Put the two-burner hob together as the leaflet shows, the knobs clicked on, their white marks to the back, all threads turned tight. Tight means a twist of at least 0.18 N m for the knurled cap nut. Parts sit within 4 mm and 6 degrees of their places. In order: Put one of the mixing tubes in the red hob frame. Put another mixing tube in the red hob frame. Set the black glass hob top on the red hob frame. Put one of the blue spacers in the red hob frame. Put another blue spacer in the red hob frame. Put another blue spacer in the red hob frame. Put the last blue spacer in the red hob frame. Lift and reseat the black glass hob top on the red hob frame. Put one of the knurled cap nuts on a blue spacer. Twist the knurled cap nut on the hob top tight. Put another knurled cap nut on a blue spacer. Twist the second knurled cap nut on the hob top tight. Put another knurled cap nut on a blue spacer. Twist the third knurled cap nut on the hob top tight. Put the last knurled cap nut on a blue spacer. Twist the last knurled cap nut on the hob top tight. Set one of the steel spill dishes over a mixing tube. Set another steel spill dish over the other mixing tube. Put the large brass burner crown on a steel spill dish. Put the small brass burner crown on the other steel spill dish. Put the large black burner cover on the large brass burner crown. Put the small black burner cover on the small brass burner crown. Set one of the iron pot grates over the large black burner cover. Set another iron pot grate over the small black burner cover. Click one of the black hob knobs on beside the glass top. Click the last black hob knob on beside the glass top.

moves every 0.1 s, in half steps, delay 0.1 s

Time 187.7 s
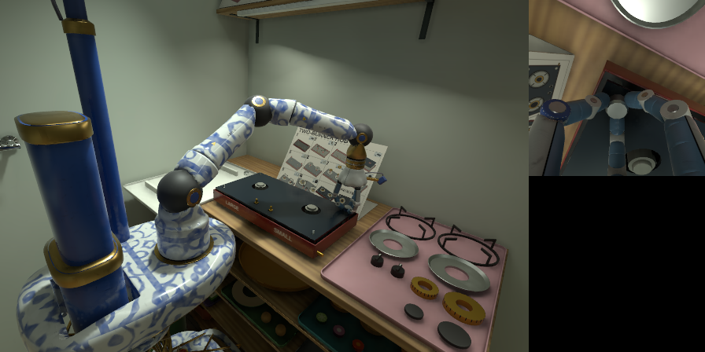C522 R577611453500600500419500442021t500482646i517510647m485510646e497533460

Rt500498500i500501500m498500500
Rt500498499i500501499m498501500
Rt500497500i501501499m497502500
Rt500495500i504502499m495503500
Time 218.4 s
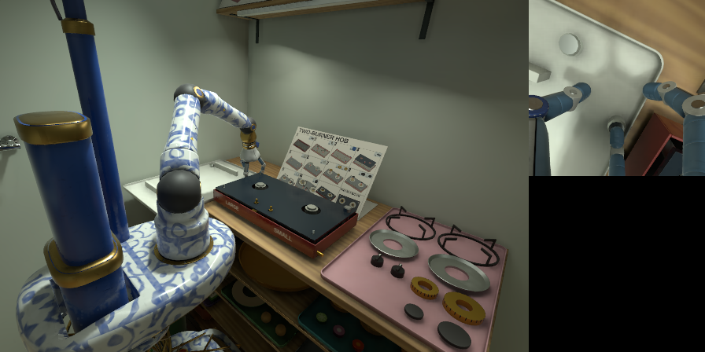C522 R491622546507598519565510424066t500459647i536520646m465520646e442528474

hold
R502504501m497502501
hold
R500504500
hold
R494504505m497503502
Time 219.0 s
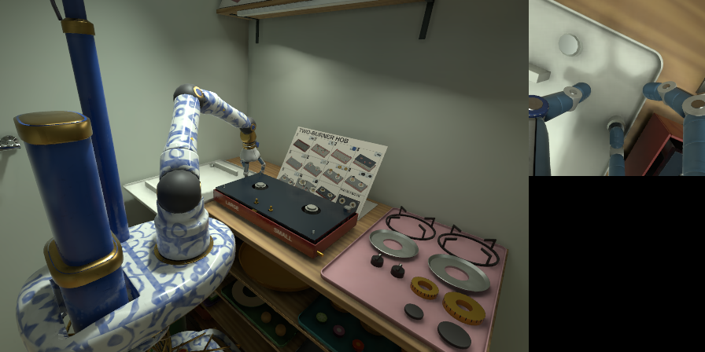C522 R491622546507598519565510424066t500459647i536520646m465520646e442528474

R483502517
R474502526
R474504526m496498501
R479506519m497497501
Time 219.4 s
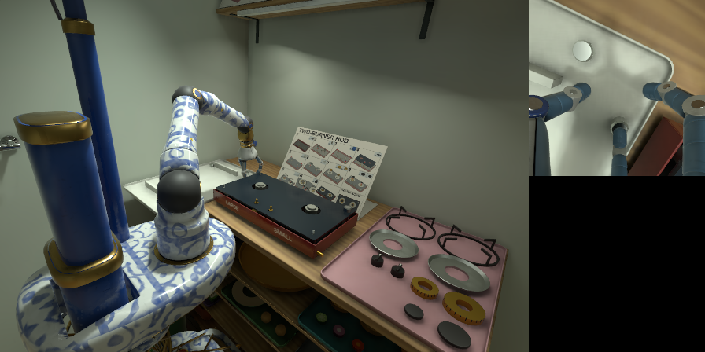C522 R487622550507598519565510424068t500459647i536520646m465525647e440530475

hold
Rm497496501
Rm496496500
R499504502m495496500
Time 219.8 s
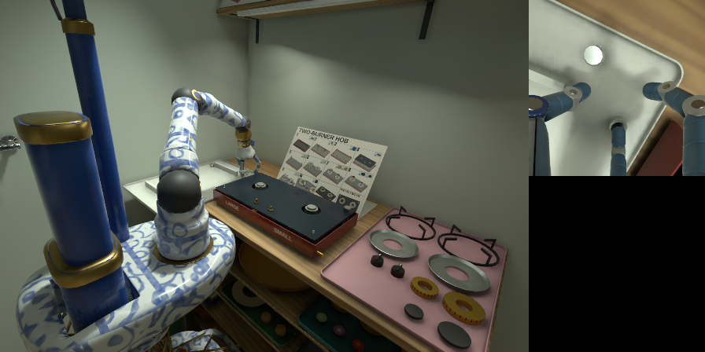C522 R486622551507598519565510425066t500459647i536520646m465521647e439530475

R500498500500500500500t500502500i498499500m500496500
R498482496t500508500i494497500m507495500
R497468493t500512500i490495500m511495500
R493472485493494503500t500512500i490494501m512495500
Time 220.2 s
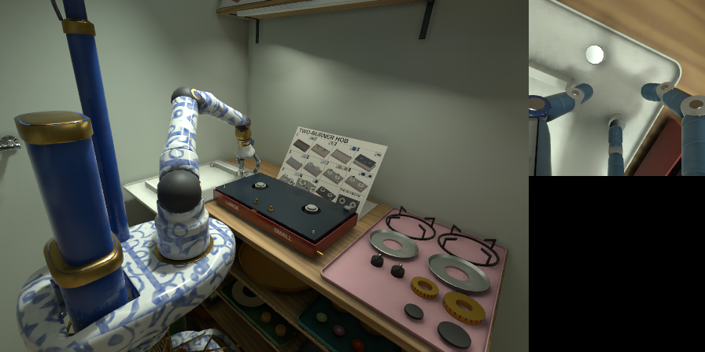C522 R485619550507598519565510425054t500466647i531518646m469516647e439528474

R492486480485484504500t500505500i491495500m505498500
R492496474479480505500t500504500i496498500m505498500
R490500470478480506500t500503499i497499499m504498499
R490502476484484505500t500507498i494496497m508495497
